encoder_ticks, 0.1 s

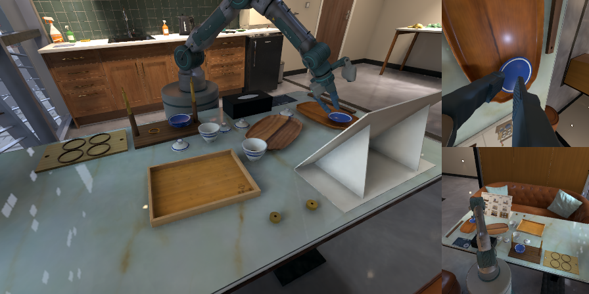R joints -13 46 84 38 28 27, 742 232 815, 37 38 -85, 60 60 53, 21. Torso joints 56. Base. Camera 988 -703 1187, -60 57 -56, 71 71 -3
1906,2568,3002,2481,2367,2350,21,56,0,0,2048

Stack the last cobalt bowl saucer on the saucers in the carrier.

1906,2568,3002,2486,2367,2345,21,56,0,0,2048
